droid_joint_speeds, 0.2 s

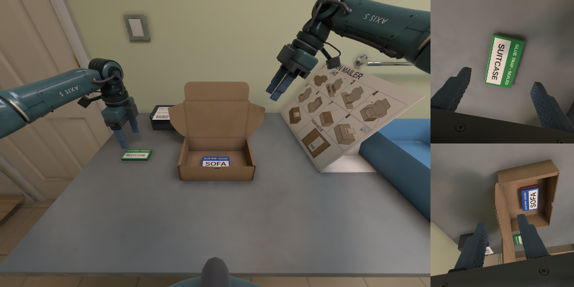R joints 113 28 -103 51 -51 89 -66, 597 -170 234, 3 42 -91, -100 -1 -4, 40. L joints 93 38 -87 66 -90 96 -63, 578 288 88, 0 1 -100, 100 -1 0, 80. Torso joints 296. Base. Head 0 38. Camera 116 0 417, 79 0 -61, 0 -100 0

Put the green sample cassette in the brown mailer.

[0.00, -0.01, 0.00, -0.02, 0.00, 0.01, -0.01, 0.64, -0.14, 0.01, -0.12, 0.02, -0.01, -0.23, 0.00, 0.28, -0.004, 0.000, 0.000, 0.00, 0.00, 0.00]
